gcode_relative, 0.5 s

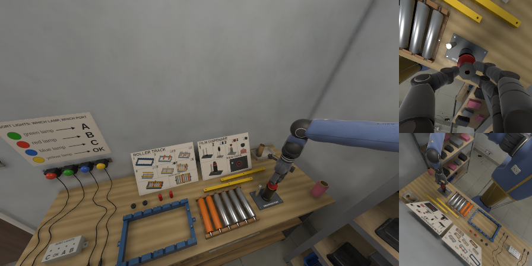R 583 -488 201, 0 -1 -100, 57 -82 1, 24, tips 0 -23 175, 15 26 178, -15 20 177. Base. Camera 144 -16 882, 81 -5 -58, -7 -100 -1

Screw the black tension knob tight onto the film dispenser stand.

G91 G1 X-0.1 Y0.7 Z-9.3 A0.5 B0.0 C0.5 S9.2
